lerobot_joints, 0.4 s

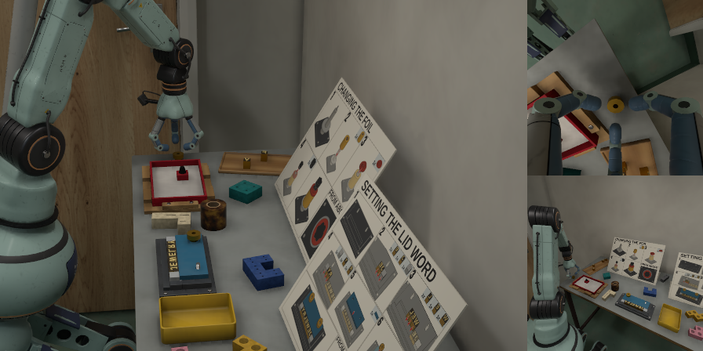R joints -38 7 121 -10 43 16, 293 234 31, 0 0 -100, 88 48 0, 42, tips 0 -29 132, 25 15 132, -25 15 132. Torso joints 136. Base. Camera 182 -1805 901, 15 89 -42, 99 -16 1
{"j1.pos": -38.0, "j2.pos": 6.8, "j3.pos": 121.0, "j4.pos": -10.1, "j5.pos": 43.5, "j6.pos": 16.1, "grip.pos": 30, "thumb_x.pos": 0.0, "thumb_y.pos": -29.2, "thumb_z.pos": 132.4, "index_x.pos": 25.0, "index_y.pos": 14.6, "index_z.pos": 132.4, "middle_x.pos": -25.1, "middle_y.pos": 14.9, "middle_z.pos": 132.2, "t1.pos": 135.5, "forward.pos": 0.0, "left.pos": 0.0, "turn_left.pos": 0.0}

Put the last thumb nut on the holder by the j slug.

{"j1.pos": -36.9, "j2.pos": 8.9, "j3.pos": 121.3, "j4.pos": -10.3, "j5.pos": 40.9, "j6.pos": 15.5, "grip.pos": 30, "thumb_x.pos": 0.0, "thumb_y.pos": -29.6, "thumb_z.pos": 132.3, "index_x.pos": 25.3, "index_y.pos": 14.0, "index_z.pos": 132.4, "middle_x.pos": -25.4, "middle_y.pos": 15.2, "middle_z.pos": 131.8, "t1.pos": 135.5, "forward.pos": 0.1, "left.pos": 0.0, "turn_left.pos": 0.0}
